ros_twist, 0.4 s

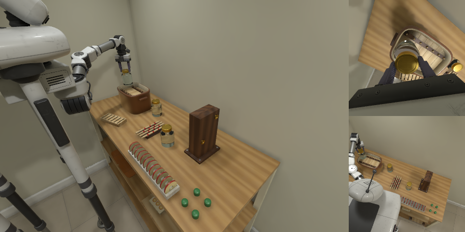R 748 416 1096, 0 0 -100, 60 -80 0, 57. Base. Camera 73 -778 1456, 61 60 -53, 68 -73 -4

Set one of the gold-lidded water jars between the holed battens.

twist: {linear: {x: -0.007, y: -0.003, z: -0.075}, angular: {x: 0.00, y: 0.00, z: 0.00}}
gripper: {position: 0.047}
cmd_vel: {linear: {x: 0.000, y: 0.000}, angular: {z: 0.000}}
